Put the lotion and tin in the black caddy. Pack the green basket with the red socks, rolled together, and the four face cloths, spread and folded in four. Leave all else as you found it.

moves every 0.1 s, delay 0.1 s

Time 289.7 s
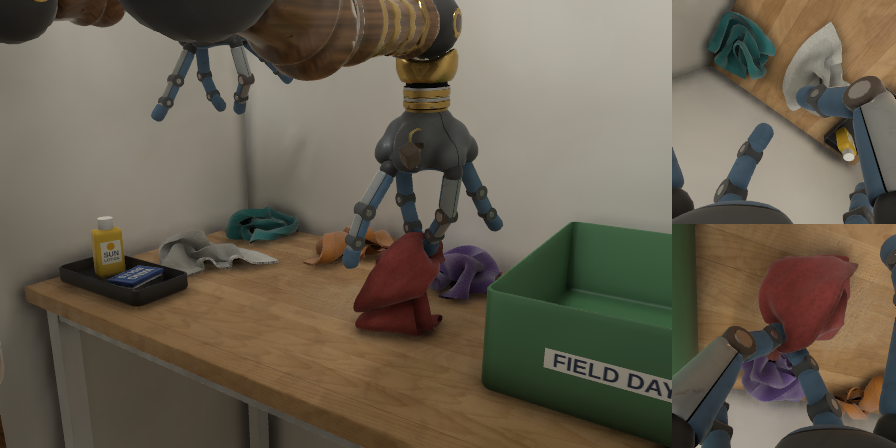C514 R530556438504600509455494589001t500492680i616500677m500512681r376500674e478483339 L449512520511598518569506428040t500530679i646500658m500470679r356500660e407478415

R491480503501500499500
R491480503502500499500
R491480504
R491480504502500500500
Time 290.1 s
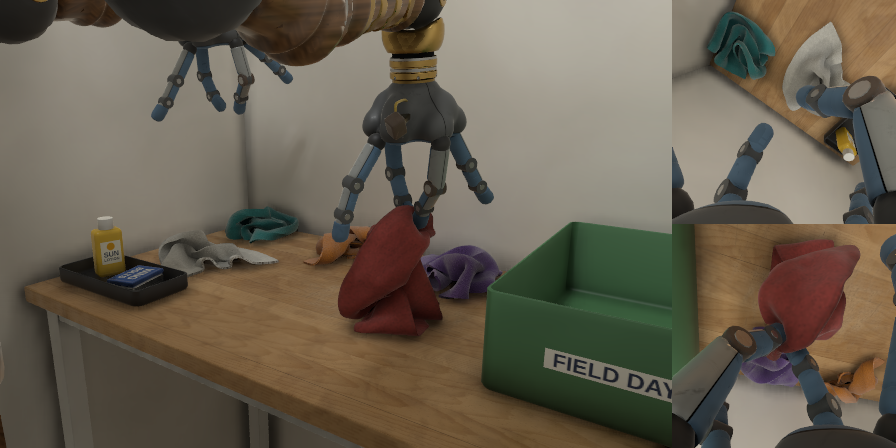C514 R526546440506599511455493589001t500492680i616500677m500512681r376500674e476483338 L449512520511598518569506428040t500530679i646500658m500470679r356500660e407478415

R491480504502500500500e497500502
R490480503
R491480503501500500500
R490480504502500499500
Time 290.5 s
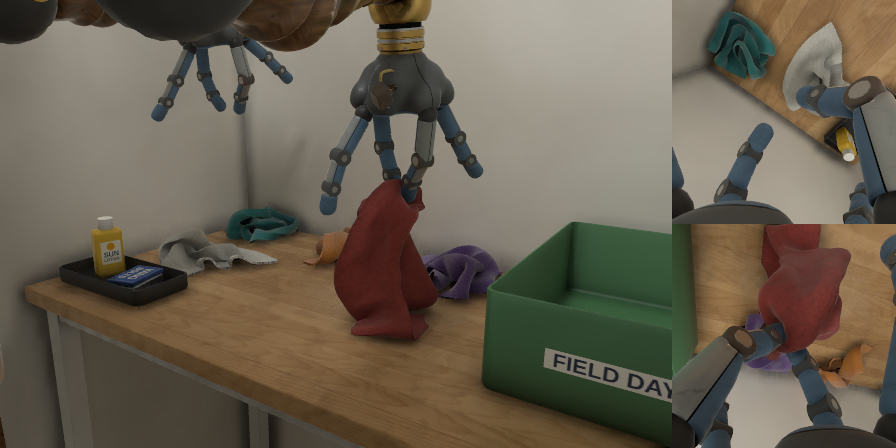C514 R522537442506599513455491589001t500492680i616500677m500512681r376500674e475483338 L449512520511598518569506428040t500530679i646500658m500470679r356500660e407478415

R490481503502500499500
R490481503502500500500
R491480504502500500500
R492481504502500500500
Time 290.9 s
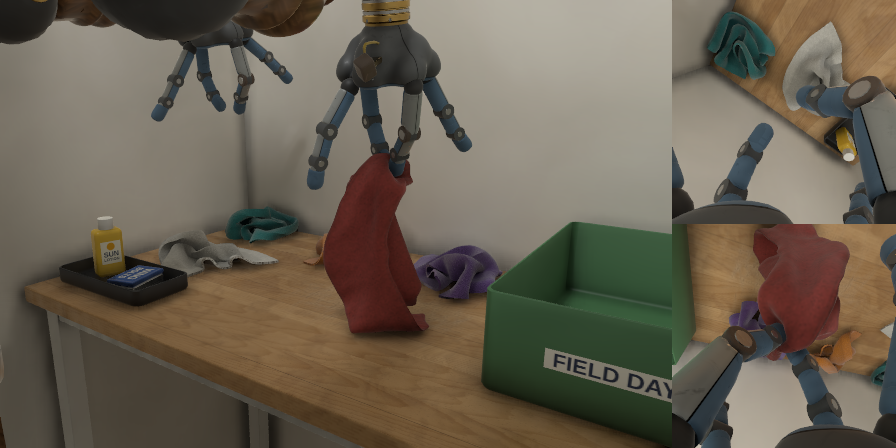C514 R518528444507598517455488588001t500492680i616500677m500512681r376500674e474483338 L449512520511598518569506428040t500530679i646500658m500470679r356500660e407478415

R492483503
R493485502501500500500
R495489501
R497493501
